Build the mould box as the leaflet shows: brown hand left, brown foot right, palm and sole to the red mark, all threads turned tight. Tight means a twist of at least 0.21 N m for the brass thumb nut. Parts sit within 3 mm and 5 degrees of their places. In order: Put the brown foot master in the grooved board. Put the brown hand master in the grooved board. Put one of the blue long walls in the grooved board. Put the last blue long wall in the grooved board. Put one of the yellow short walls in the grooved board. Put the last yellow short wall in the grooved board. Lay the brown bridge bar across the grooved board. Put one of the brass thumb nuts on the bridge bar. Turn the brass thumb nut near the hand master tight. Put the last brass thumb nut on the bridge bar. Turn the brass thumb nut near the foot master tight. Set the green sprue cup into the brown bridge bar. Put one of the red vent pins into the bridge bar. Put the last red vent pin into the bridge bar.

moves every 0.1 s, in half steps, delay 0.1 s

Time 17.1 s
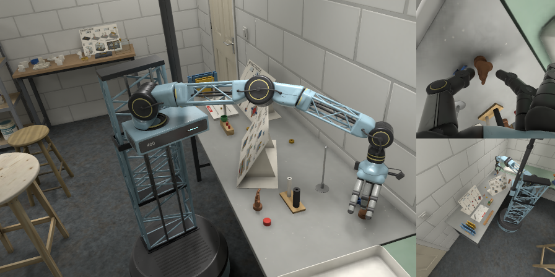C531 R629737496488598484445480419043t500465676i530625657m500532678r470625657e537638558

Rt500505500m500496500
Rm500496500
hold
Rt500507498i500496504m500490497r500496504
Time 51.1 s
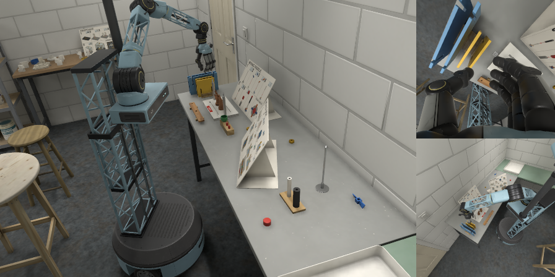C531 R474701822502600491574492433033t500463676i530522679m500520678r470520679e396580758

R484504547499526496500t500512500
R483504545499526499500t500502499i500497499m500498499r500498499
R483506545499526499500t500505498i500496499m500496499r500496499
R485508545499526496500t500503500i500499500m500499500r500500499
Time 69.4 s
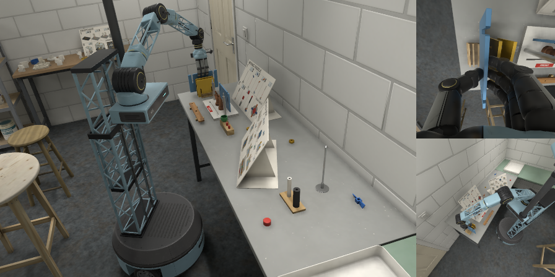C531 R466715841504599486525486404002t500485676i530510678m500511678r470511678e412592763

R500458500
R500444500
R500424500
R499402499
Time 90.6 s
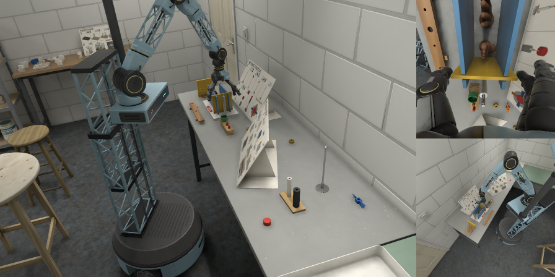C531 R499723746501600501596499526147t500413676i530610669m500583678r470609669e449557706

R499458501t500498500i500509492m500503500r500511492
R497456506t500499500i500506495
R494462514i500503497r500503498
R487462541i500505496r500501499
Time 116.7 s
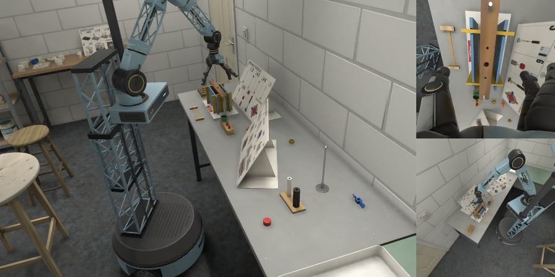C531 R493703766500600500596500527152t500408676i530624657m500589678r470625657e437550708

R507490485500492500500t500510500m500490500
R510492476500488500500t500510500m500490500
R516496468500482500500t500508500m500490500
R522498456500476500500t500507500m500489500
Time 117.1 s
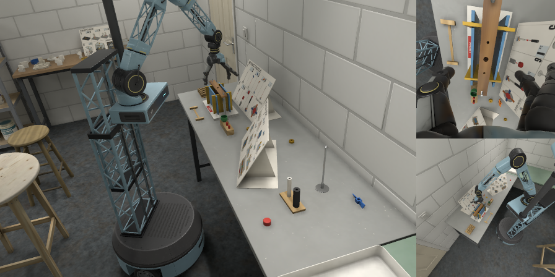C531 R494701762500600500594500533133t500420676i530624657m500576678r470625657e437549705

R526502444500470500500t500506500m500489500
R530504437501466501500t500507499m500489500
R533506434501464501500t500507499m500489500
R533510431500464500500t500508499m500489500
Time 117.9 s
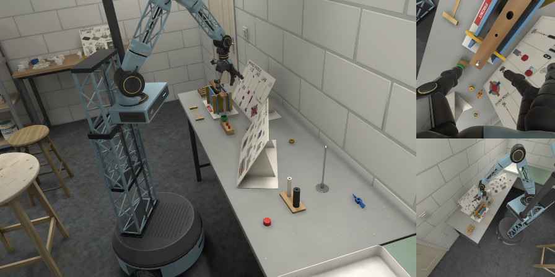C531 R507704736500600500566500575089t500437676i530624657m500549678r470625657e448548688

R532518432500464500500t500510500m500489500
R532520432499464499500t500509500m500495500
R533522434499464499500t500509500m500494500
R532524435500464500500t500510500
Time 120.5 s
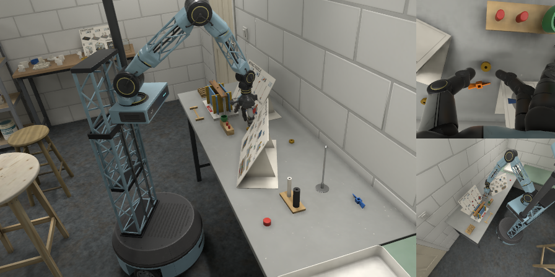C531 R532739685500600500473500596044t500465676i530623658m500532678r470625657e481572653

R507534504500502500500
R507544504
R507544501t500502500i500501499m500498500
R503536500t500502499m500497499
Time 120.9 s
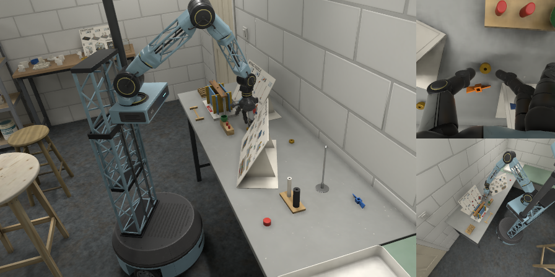C531 R533745685499600500474500597044t500465676i530623658m500532678r470625657e484577655

R500526500t500507499i500499501m500491498r500496503
R499514501t500503500i500502498m500498500r500500501
R500504500t500504499i500501499m500495499r500499501
Rt500499500i500503497m500502501r500502498
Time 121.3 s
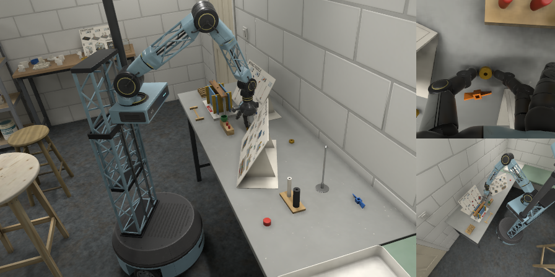C531 R534752686499600500474500597034t500469675i530622659m500527677r470622659e487581656

Rm500502501
Rt500500501i500503497m500501501
R500502500t500503501m500496501
R500504500m500495500
Rt500505500m500495500
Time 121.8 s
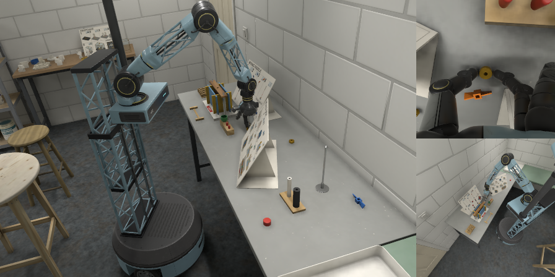C531 R534751685500600500474500597033t500470676i530622660m500526678r470624657e487581656

R500506500t500505500m500494500
Rt500506500m500495500
Rt500501500m500499500
Rt500505498i500502498m500493497r500499502
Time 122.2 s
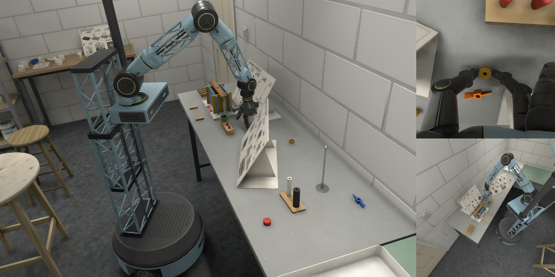C531 R534751685500600499474501597027t500473676i530621660m500523679r470624657e487581657

Rt500509497i500498501m500486495r500496504
R499500501t500512496i500494504m500482493r500493506
R499476504i500493505r500493506e486480497
R499442504501498499500t500512496i500495504r500492506
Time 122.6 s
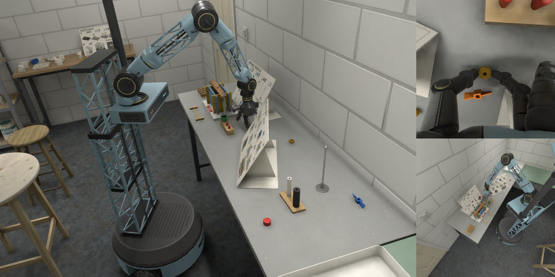C531 R534751686500600499474500597024t500474676i530613667m500521678r470620661e487581657

R494408511501494499500i500498501m500483494r500492506
R488392520501488501500r500492506
R486398534501482501500i500500499r500492505
R483414539499480501500r500492505
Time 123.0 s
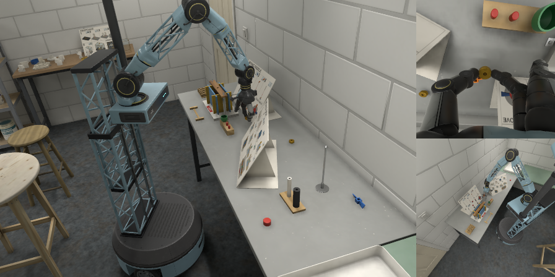C531 R532731689501600500468500595024t500474675i530605672m500521678r470611668e478569654

R486440534499484501500i500504497r500492505
R490460527501488501500r500492504
R487466527501486501500
R483460537500480500500
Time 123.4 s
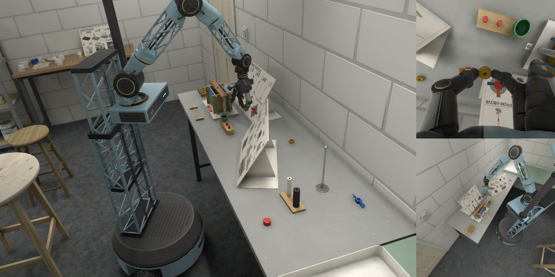C531 R529719696500600500457500590024t500474675i530602674m500521678r470600674e470560654

R474448559500470500500r500496502
R464438580500460500500
R457440593499452501500
R454446604499446501500
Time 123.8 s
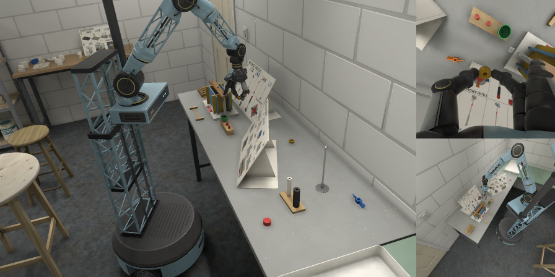C531 R523707710501600500435501576024t500474675i530602674m500521678r470596676e464555656

R454456607501444501500
R452464608501444501500
R449470611501444501500
R449476614500442500500
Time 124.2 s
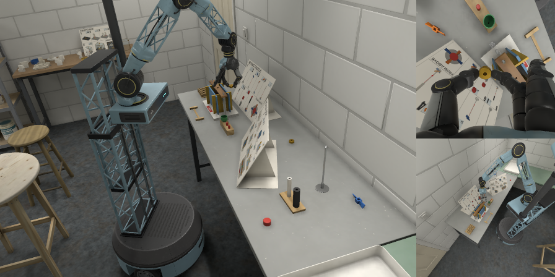C531 R512698733500600500409500542024t500474675i530602674m500521678r470595676e461553662

R449482614500442500500
R448488613501442501500
R449494614501442501500
R449500614501440499500
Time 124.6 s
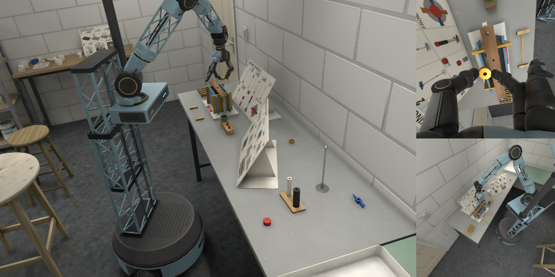C531 R501695759500600499400500499024t500474675i530602674m500521678r470595676e464556672

R448504615501440499500
R448508613503442500500
R452516603501448501500
R458520592500454500500
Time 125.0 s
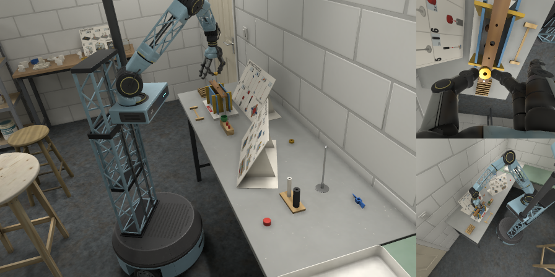C531 R490696784500600500411500455024t500474675i530602674m500521678r470595676e470565685

R470522566501466499500
R481522541503480500500
R491524517503490500500
R497524506
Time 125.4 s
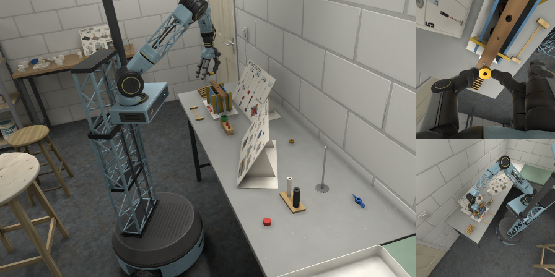C531 R484701796500600499423499436024t500474675i530602674m500521678r470595676e473574697

R499514501
hold
hold
hold
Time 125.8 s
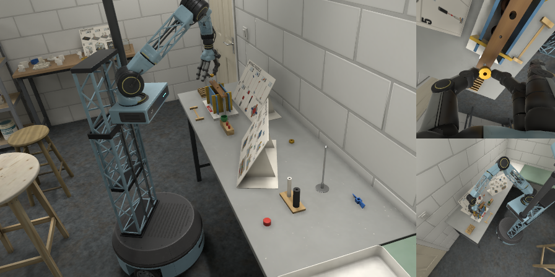C531 R484704797500600500423500436024t500474675i530602674m500521678r470595676e474576698

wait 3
R501502499
R501506499
R501510499
R503510500501500501500
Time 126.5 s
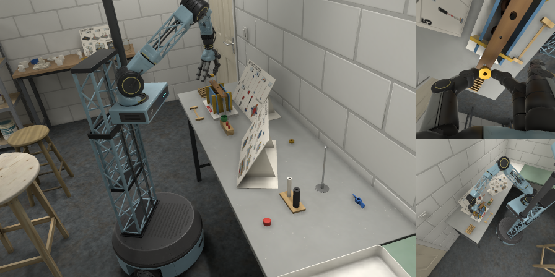C531 R484705797500600500423500436024t500474675i530602674m500521678r470595676e474576698

R503510500
R501510499
R499510499
R497510500
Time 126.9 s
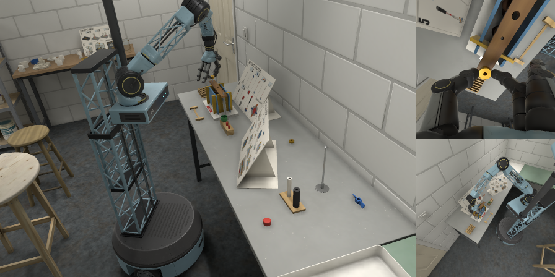C531 R485707797499600501423500436024t500474675i530602674m500521678r470595676e475578698

R500510500
R501510499
R501508499
R500506500
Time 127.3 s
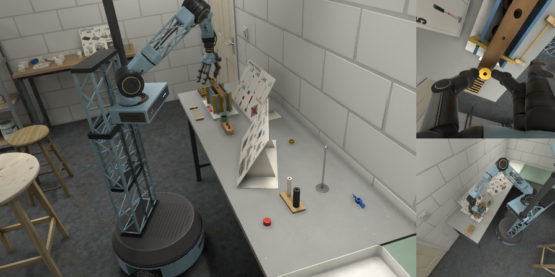C531 R485709797499600501423500436024t500474675i530602674m500521678r470595676e476579699

hold
R500502500
R501502499
R501504499
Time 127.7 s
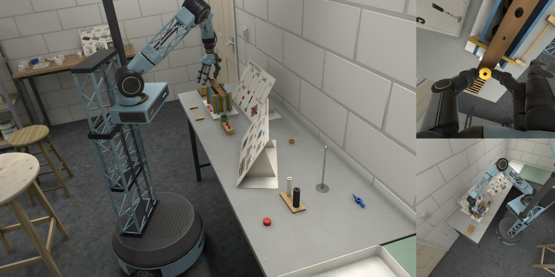C531 R485710797499600501423500436024t500474675i530602674m500521678r470595676e476579699

hold
R500502500
R501498499
hold
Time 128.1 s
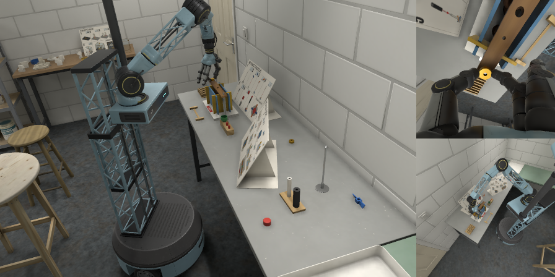C531 R485711797499600501423500436024t500474675i530602674m500521678r470595676e476580700

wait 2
Rt500510497i500506496m500481493r500499500
hold
R501498499500506500500
R501500499500538500500
R501500499500574500500
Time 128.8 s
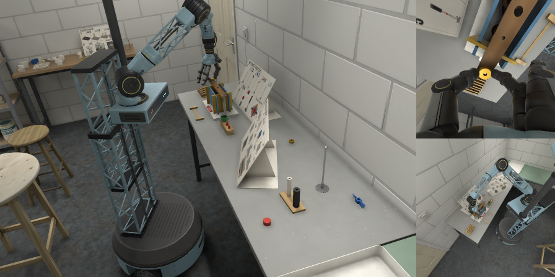C531 R485711797499600500420499440024t500474675i530603674m500521678r470594676e476579700

R501498499500592500500
R501500499499594501500
R503500497499594501500
R503500497499594499500
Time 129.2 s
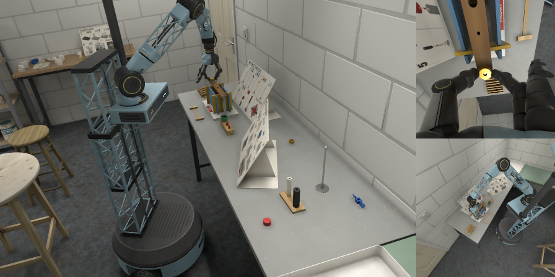C531 R485711797499600501400499503024t500474675i530603674m500521678r470594676e469574704

R500500497499594499500
R500500497500594500500
R501500496500594500500
R501500496499596501500
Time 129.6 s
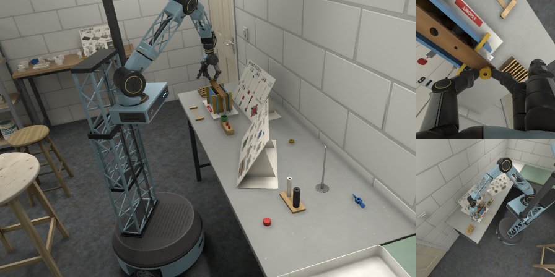C531 R485711797500600502426499567024t500475675i530603674m500522678r470594676e461569710

R500500497499598501500
R500500497497598500500
R500500497499598499500
R500502497500598500500
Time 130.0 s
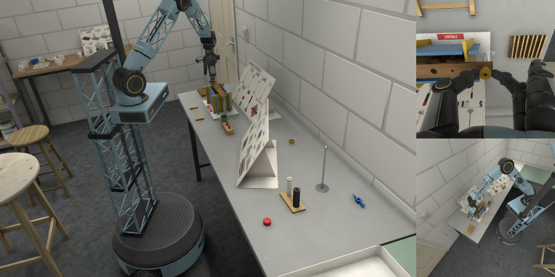C531 R485711797501600501490499600023t500475675i530603674m500521678r470594676e452565716

R499500496500598500500
R500502497499596501500
R500502497499596501500
R500502497499598501500
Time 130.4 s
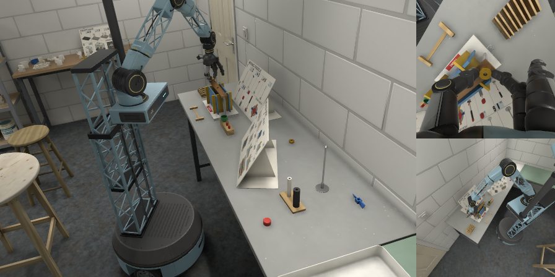C531 R485711797501600500560499580023t500475675i530603674m500521678r470594676e444563722

R500502497499600499500
R499502499499600499500
R499502499499600501500
R500502497499602501500
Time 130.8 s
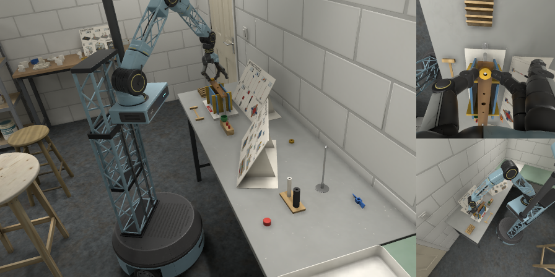C531 R485711797501600500599499516023t500475675i530603674m500521678r470594676e435563728

R499502499500602500500
R499502499500600500500
R499502499500600500500
R500502500497602500500
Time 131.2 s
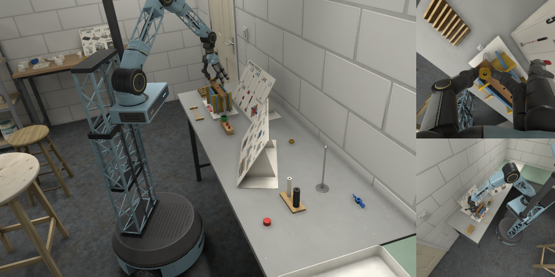C531 R485711797500600500582500442023t500474676i530603674m500521678r470594676e428564734

R500502500497600500500
R500504500500598500500
R500504500500590500500t500506499i500503498m500490497
R500502500500574500500t500501500i500501500m500499500
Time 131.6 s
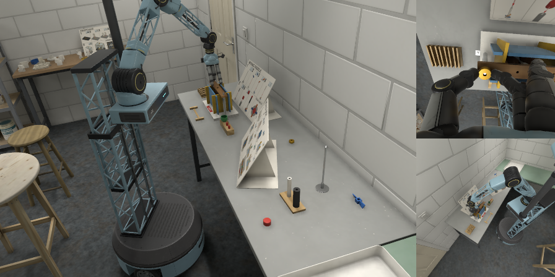C531 R485711797499600500519500402023t500474676i530603674m500521678r470594676e420566740

R500504500500550500500t500499500m500501500
R500504500500522500500
Rt500499500
R501500499499500499500t500499500i500498501m500501500
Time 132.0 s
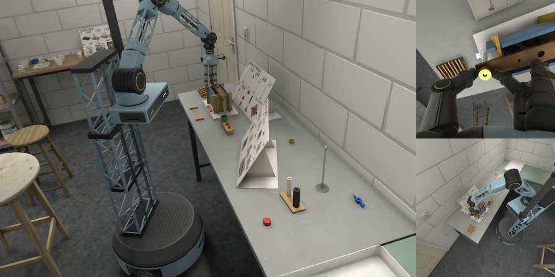C531 R485711797499600500488500401027t500472676i530603673m500523678r470594676e416567743

Rt500495500i500503498m500505500r500506497
Rt500493500i500513491m500508500r500516491
R500498500500498500500t500495500i500517488m500506500r500517491
R500498500500470500500t500499500i500516488m500503500r500516490
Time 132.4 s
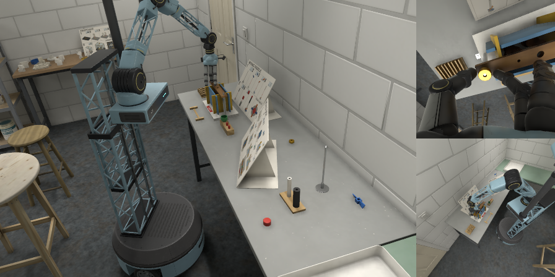C531 R485712797499600499489499401037t500468676i530610669m500528678r470604671e415567744

R500496500500430500500i500511491r500514491
R500496500500408500500t500502500r500512491
R499496499501404501500r500509493
R497496500501402501500i500502498
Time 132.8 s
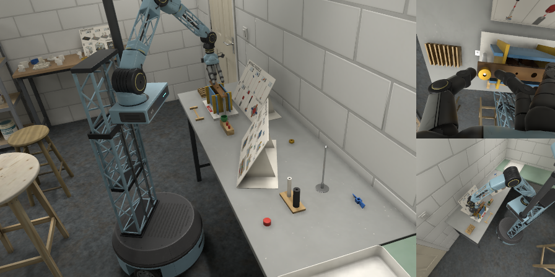C531 R485711797500600499541499409039t500468676i530623658m500530678r470621660e420566740

R500498500500400500500
R500498500500400500500
R499500499501400501500
R500500497501400501500
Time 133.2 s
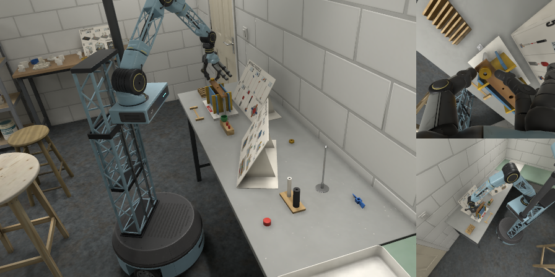C531 R485711797500600498593499462038t500468676i530625657m500530678r470625657e428564734

R500498497501400499500
R499498501501400499500
R499498501501402501500
R500500497501404501500
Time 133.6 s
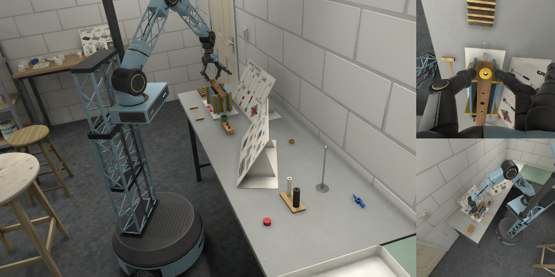C531 R485711797502600499593499538038t500468676i530625657m500530678r470625657e436563728

R500500497500406500500
R499498499500406500500
R500498500500404500500
R501500499500404500500e534508475
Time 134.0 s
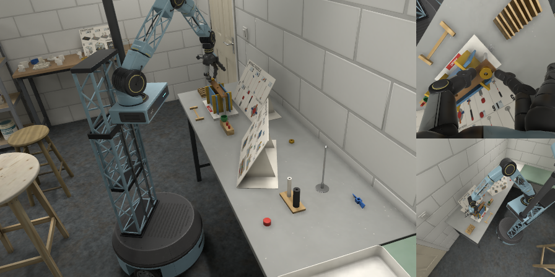C531 R485710797501600500543499590038t500468676i530625657m500530678r470625657e444563721

R500500497500404500500
R499500499500404500500
R501500499500404500500
R501500499501404501500
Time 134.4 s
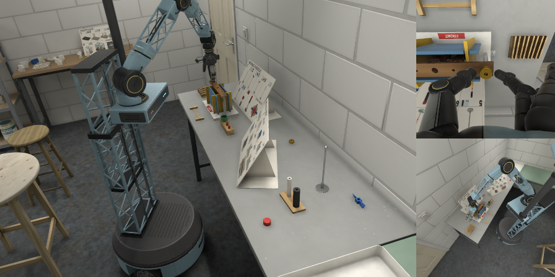C531 R485711797501600501471500596038t500468676i530625657m500530678r470625657e452565715

R500498500501406501500
R500500500500406500500
R500500500500406500500
R500500500500408500500
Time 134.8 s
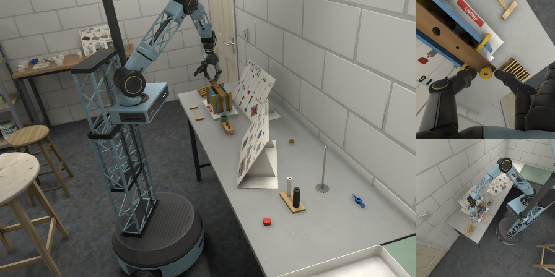C531 R485710797500600501414500551038t500468676i530625657m500530678r470625657e461569709

R501500499501408499500
R499502499503408500500
R499502499500418500500t500504500m500496500
R500502500500432500500t500505500m500495500
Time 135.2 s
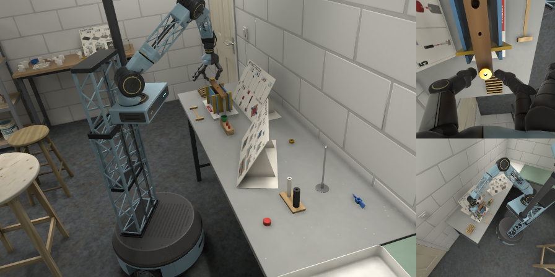C531 R485711797499600501401500484038t500469676i530625657m500530678r470625657e470574703

R499502501500454500500t500505500m500495500
R500502500500480500500t500505500m500495500
Rt500505500m500495500
Rt500501500m500499500
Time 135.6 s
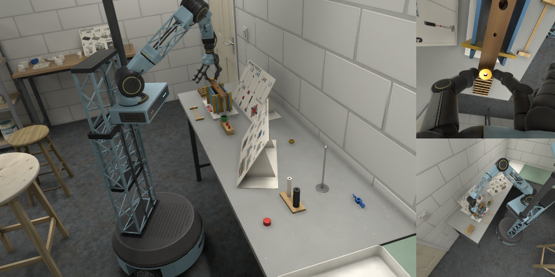C531 R485711797499600500410499457026t500474676i530625657m500524678r470625657e474578701

Rt500504498i500497502m500493497r500498501
R499500499500522500500t500509497i500493506m500486495r500495505
R499500499500560500500t500511496i500493506m500483494r500493506
R500500500500586500500t500511496i500492506r500492506
R500498500500592500500t500512496i500492506m500483494r500492506
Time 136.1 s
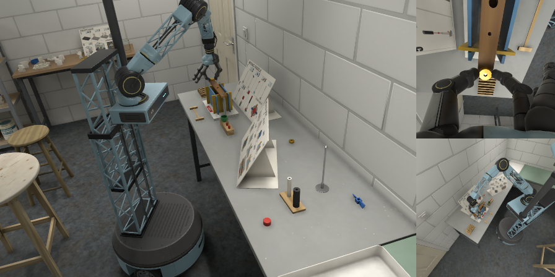C531 R485711797499600501403499477024t500475676i530619661m500522678r470620661e471576703

R501498499500592500500i500492506r500492506
R501498499500592500500i500492505r500492505
R500500500500592500500i500492505r500492505
R500500500499594501500i500492505r500492505
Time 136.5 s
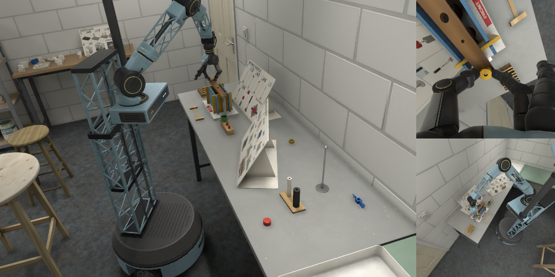C531 R485711797500600501411499546023t500476675i530610668m500522678r470610668e463570708

R500500500499596501500i500492505r500492505
R501500499500596500500i500492504r500493504
R501500499500596500500
R501500499500596500500
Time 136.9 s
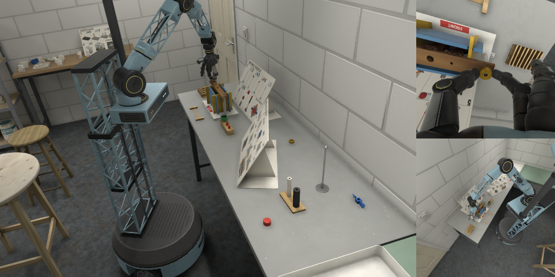C531 R485711797500600501464499593023t500476675i530600674m500522678r470601674e455566714

R501500499497596500500i500497501r500498500
R501500499497596500500
R501500499500596500500r500498501
R501500499500596500500r500497501
